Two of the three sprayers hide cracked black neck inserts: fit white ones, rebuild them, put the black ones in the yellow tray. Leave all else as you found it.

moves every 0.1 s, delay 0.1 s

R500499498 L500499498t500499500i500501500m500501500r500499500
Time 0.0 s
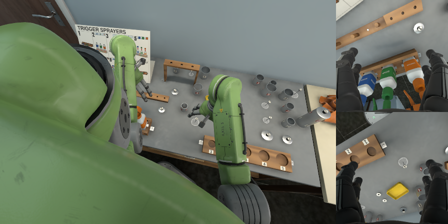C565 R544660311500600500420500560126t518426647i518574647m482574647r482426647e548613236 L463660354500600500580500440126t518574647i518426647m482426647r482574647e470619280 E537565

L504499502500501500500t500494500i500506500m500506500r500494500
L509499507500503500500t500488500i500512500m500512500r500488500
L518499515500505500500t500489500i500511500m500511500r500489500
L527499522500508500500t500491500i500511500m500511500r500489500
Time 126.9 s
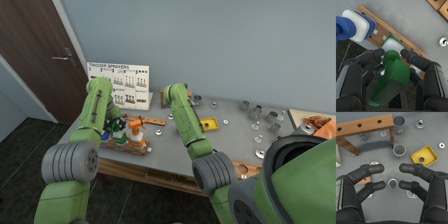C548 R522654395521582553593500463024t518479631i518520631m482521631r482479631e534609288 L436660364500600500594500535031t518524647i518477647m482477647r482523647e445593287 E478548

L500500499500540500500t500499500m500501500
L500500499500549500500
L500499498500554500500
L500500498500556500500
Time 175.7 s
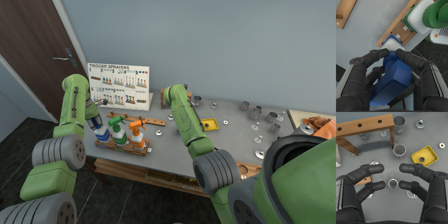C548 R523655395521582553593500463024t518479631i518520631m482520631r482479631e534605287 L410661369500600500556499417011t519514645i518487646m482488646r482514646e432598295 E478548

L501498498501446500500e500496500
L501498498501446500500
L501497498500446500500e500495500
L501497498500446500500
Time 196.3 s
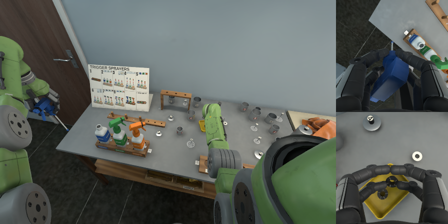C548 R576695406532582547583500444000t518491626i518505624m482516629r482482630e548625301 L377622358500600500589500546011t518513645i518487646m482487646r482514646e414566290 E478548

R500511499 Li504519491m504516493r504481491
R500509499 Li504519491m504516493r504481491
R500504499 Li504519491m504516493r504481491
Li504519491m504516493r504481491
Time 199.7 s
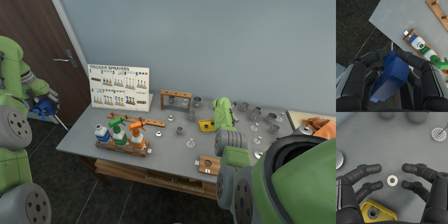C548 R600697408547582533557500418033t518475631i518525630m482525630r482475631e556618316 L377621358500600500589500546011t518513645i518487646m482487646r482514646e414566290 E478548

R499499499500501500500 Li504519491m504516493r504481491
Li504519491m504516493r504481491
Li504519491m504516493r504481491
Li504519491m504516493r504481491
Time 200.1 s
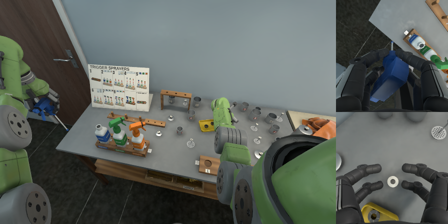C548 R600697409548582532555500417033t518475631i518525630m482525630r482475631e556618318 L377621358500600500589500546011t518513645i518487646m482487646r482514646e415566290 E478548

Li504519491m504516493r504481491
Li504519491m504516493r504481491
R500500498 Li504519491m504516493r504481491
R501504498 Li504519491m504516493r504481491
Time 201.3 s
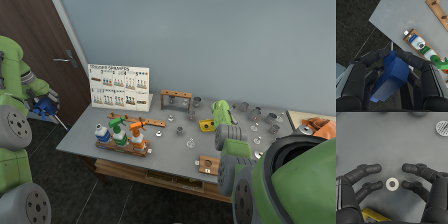C548 R601703409548582532556500417033t518475631i518525630m482525630r482475631e557618320 L377621358500600500589500546011t518513645i518487646m482487646r482514646e414566290 E478548

R499499498 Li504519491m504516493r504481491
Li504519491m504516493r504481491
Li504519491m505516493r504481491
Li504519491m505516493r504481491
Li504519491m505516493r504481491
R499497497 Li504519491m505516493r504481491
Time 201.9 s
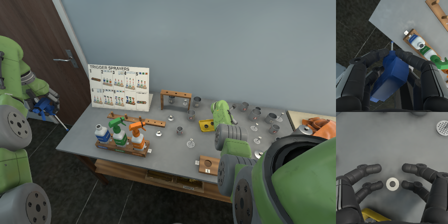C548 R601703409548582532556500417033t518475631i518525630m482525630r482475631e557618320 L377621358500600500589500546011t518513645i518487646m482487646r482514646e414566290 E478548

Li504519491m505516493r504481491
Li504519491m505516493r504481491
Li504519491m505516493r504481491
R500498498 Li504519491m505516493r504481491
Rt500502500i500499500m500498500r500502500 Li505519491m505516493r504481491
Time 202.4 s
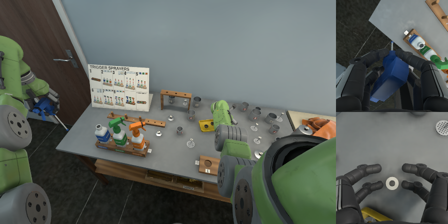C548 R601703409548582532556500417033t518475631i518525630m482525630r482475631e557618320 L377621358500600500589500546011t518513645i518487646m482487646r482514646e414566290 E478548

Rt500508500i500493500m500493500r500508500 Li505519491m505516493r505481491
Rt500512500i500488500m500488500r500512500 Li505519491m505516493r505481491
Rt500510500i500489500m500489500r500511500 Li505519491m505516493r505481491
Rt500499499i500498499m500498499r500502498 Li505519491m505516493r505481491
Rt500498498i500498498m500496497r500505496 Li505519491m505516493r505481491
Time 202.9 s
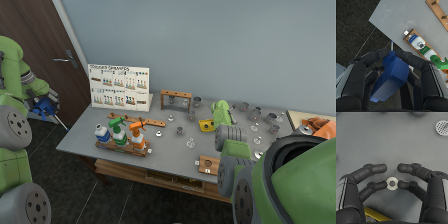C548 R601703409548582532556500417013t518486631i518515630m482517631r482483632e557618320 L377621358500600500589500546011t518513645i518487646m482487646r482514646e414566290 E478548

Rt500500497i500496496m500492494r500508494 Li505519491m505516493r505481491
Li505519491m505516493r505481491
Li505519491m505516493r505481491
Ri500499500 Li505519491m505516493r505481491
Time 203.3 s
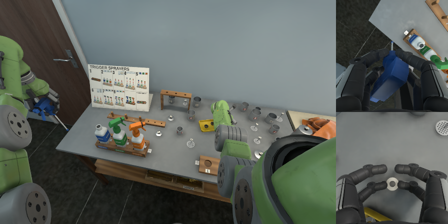C548 R601703409548582532556500417011t518485628i518512628m482518630r482483630e557618320 L377621358500600500589500546011t518513645i518487646m482487646r482514646e414566290 E478548

Rm500492496 Li505519491m505516493r505481491
Li505519491m505516493r505481491
R500497498 Li505519491m505516493r505481491
R500494498 Li505519491m505516493r505481491
R499492498 Li505519491m505516493r505481491
R499491498 Li505519491m505516493r505481491
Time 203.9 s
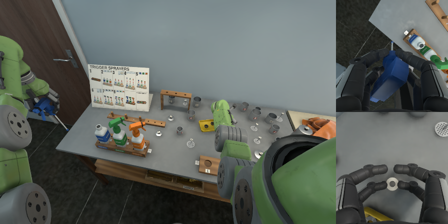C548 R601702409548582532556500417008t518486628i518511627m482518630r482483630e557618319 L377621358500600500589500546011t518513645i518487646m482487646r482514646e414566290 E478548

R499489498 Li505519491m505516493r505481491
R500490498 Li505519491m505516493r505481491
R500492498 Li505519491m505516493r505481491
R500495498 Li505519491m505516493r505481491
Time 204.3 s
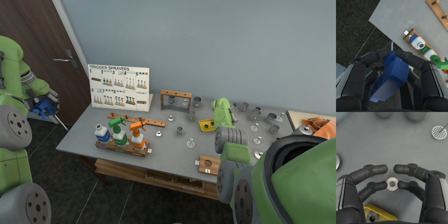C548 R601698409548582532556500417008t518486628i518511627m482518630r482483630e556618318 L377621358500600500589500546011t518513645i518487646m482487646r482514646e414566290 E478548

Li505519491m505516493r505481491
Li505519491m505516493r505481491
Li505519491m505516493r505481491
Li505519491m505516493r505481491
Li505519491m505516493r505481491
R496495497500499500500 Li505519491m505516493r505481491
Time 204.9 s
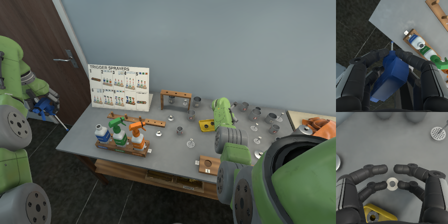C548 R601698409548582532556500417008t518486628i518511627m482518630r482483630e556618318 L377621358500600500589500546011t518513645i518487646m482487646r482514646e414566290 E478548

R491490496500496500500 Li505519491m505516493r505481491
R482483494500493500500 Li505519491m505516493r505481491
R474476491501490500500 Li505519491m505516493r505481491
R465470490500488500500 Li505519491m505516493r505481491
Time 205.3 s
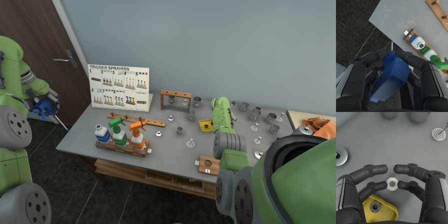C548 R597694408546582534560500420008t518486628i518511627m482518630r482483630e554619313 L377621358500600500589500546011t518513645i518487646m482487646r482514646e414566290 E478548

R459468490500486500500 Li505519491m505516493r505481491
R455467493500484500500 Li505519491m505516493r505481491
R452470494500484500500 Li505519491m505516493r505481491
R450472497500485500500 Li505519491m505516493r505481491
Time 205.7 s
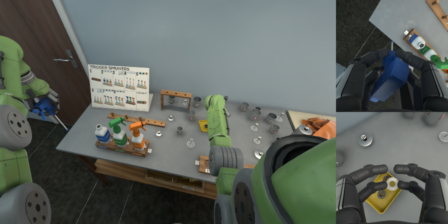C548 R581682405538582543574500433008t518486628i518511627m482518630r482483630e549621301 L377621358500600500589500546011t518513645i518487646m482487646r482514646e415566290 E478548

R450475499500485500500 Li505519491m505516493r505481491
R449477501500485500500 Li505519491m505516493r505481491
R448479501499485501500 Li505519491m505516493r505481491
R447481502499486501500 Li505519491m505516493r505481491
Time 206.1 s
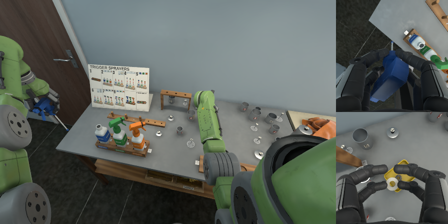C548 R560671404529581550587500450008t518486628i518511627m482518630r482483630e544620295 L377621358500600500589500546011t518513645i518487646m482487646r482514646e415566290 E478548

R446482503500486500500 Li505519491m505516493r505481491
R446485503500487500500 Li505519491m505516493r505481491
R446486503500487501500e486491506 Li505519491m505516493r505481491
R446488504500487501500e485491508 Li505519491m505516493r505481491
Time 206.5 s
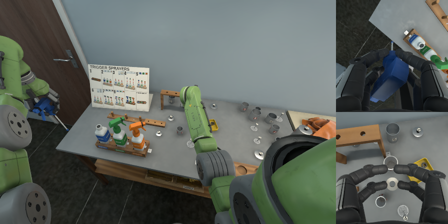C548 R537664406519582554595499468008t518486628i518511627m482518630r482483630e538618295 L377621358500600500589500546011t518513645i518487646m482487646r482514646e415566290 E478548

R446489504500488500500e484492509 Li505519491m505516493r505481491
R446492502500488500500e483494510 Li505519491m505516493r505481491
R445492502500488501500e482493510 Li505519491m505516493r505481491
R445493501500489501500e482492511 Li505519491m505516493r505481491
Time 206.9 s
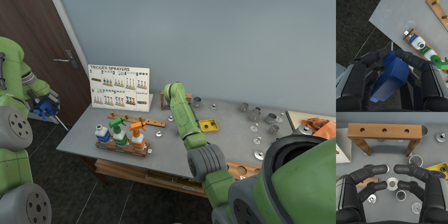C548 R512661407508582557599499488008t518486628i518511627m482518630r482483630e532615298 L378622358500600500589500546011t518513645i518487646m482487646r482514646e415567290 E478548

R445494501500489501500e480492512 Li505519491m505516493r505481491
R444495500500489501500e479491511 Li505519491m505516493r505481491
R445496498500489501500 Li505519491m505516493r505481491
R445496497501490500500 Li505519491m505516493r505481491
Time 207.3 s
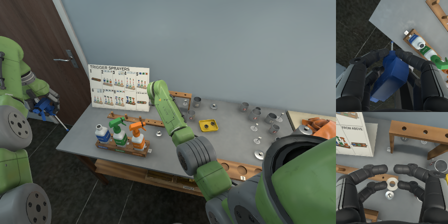C548 R488658408499582557600500503008t518486628i518511627m482518630r482483630e524612302 L378622358500600500589500546011t518513645i518487646m482487646r482514646e415567290 E478548

R445497495501490500500 Li505519491m505516493r505481491
R445498493500490501500 Li505519491m505516493r505481491
R445498491500491501500 Li505519491m505516493r505481491
R446499489500491501500 Li505519491m505516493r505481491
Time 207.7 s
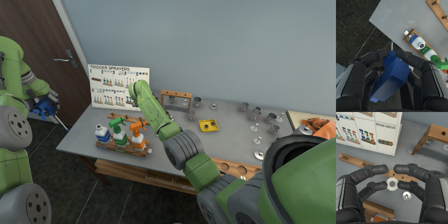C548 R465658406491582556599500517008t518486628i518511627m482518630r482483630e515608305 L378622358500600500589500546011t518513645i518487646m482487646r482514646e415567290 E478548

R447499487500491501500 Li505519491m505516493r505481491
R448499485500492501500 Li505519491m505516493r505481491
R448499483500492500500 Li505519491m505516493r505481491
R448499479500492500500 Li505519491m505516493r505481491
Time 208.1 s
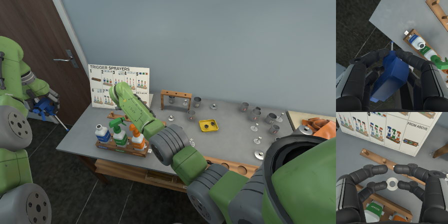C548 R442658401484582555596500528008t518486628i518511627m482518630r482483630e504604307 L378622358500600500589500546011t518513645i518487646m482487646r482514646e415567290 E478548

R449499477500493501500 Li505519491m505516493r505481491
R452499475500493501500 Li505519491m505516493r505481491
R454499473500493501500 Li505519491m505516493r505481491
R458499473500494501500 Li505519491m505516493r505481491
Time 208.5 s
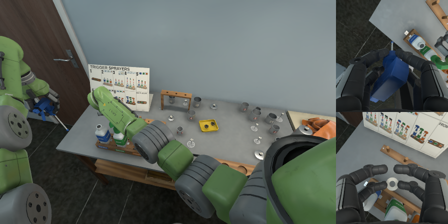C548 R421658391479582553593500538008t518486628i518511627m482518630r482483630e493599306 L378622358500600500589500546011t518513645i518487646m482487646r482514646e415567290 E478548

R464499474500495501500 Li505519491m505516493r505481491
R474499479500496500500 Li505519491m505516493r505481491
R484499485 Li505519491m505516493r505481491
R492498492500499501500 Li505519491m505516493r505481491
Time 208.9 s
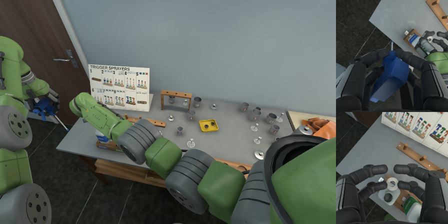C548 R406658382476582551590499544008t518486628i518511627m482518630r482483630e484595304 L378622358500600500589500546011t518513645i518487646m482487646r482514646e415567290 E478548

R498499496 Li505519491m505516493r505481491
Li505519491m505516493r505481491
Li505519491m505516493r505481491
Li505519491m505516493r505481491
Li505519491m505516493r505481491
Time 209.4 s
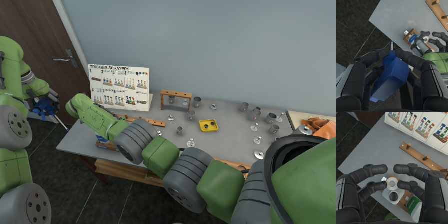C548 R404658381475582551590500544008t518486628i518511627m482518630r482483630e482594303 L378622358500600500589500546011t518513645i518487646m482487646r482514646e415567290 E478548

Li505519491m505516493r505481491
Li505519491m505516493r505481491
Li505519491m505516493r505481491
R505498499 Li505519491m505516493r505481491
R506499499 Li505519491m505516493r505481491
Li505519491m505516493r505481491
Li505519491m505516493r505481491
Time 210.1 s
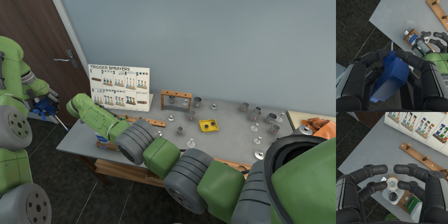C548 R405658381475582551590500544008t518486628i518511627m482518630r482483630e483594303 L378622358500600500589500546011t518513645i518487646m482487646r482514646e415567290 E478548

Li505519491m505516493r505481491
Li505519491m505516493r505481491
Li505519491m505516493r505481491
Li505519491m505516493r505481491
Li505519491m505516493r505481491
Li505519491m505516493r505481491
Li505519491m505516493r505481491
R504498496 Li505519491m505516493r505481491
R506499490 Li505519491m505516493r505481491
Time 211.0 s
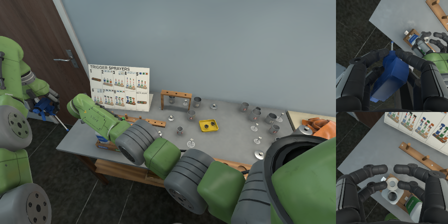C548 R405658381475582551590500544008t518486628i518511627m482518630r482483630e483595303 L378622358500600500589500546011t518513645i518487646m482487646r482514646e415567290 E478548

R509501484 Li505519491m505516493r505481491
R510502481 Li505519491m505516493r505481491
R509503483 Li505519491m505516493r505481491
R506506490 Li505519491m505516493r505481491
